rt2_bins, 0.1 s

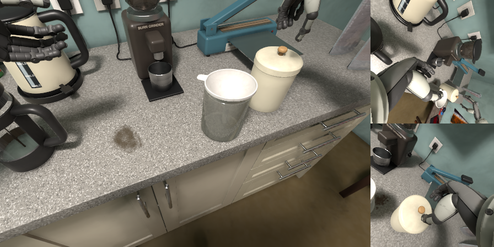R 602 -304 205, 0 1 -100, 99 16 0, 45, tips 13 11 104, 18 68 106, 3 68 105, -10 68 102, -23 70 92. L 542 131 278, 23 -97 -7, -50 -18 85, 44, tips 13 -11 104, 18 -67 105, 3 -68 106, -10 -68 102, -23 -70 92. Camera 226 -13 389, 64 -10 -76, -16 -99 0

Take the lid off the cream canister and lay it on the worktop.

0 128 128 126 128 128 127 124 128 130 128 128 126 128 128 127 128 128 126 128 128 127 128 128 128 128 128 128 128 113 128 128 128 128 128 128 128 128 128 128 128 128 128 128 128
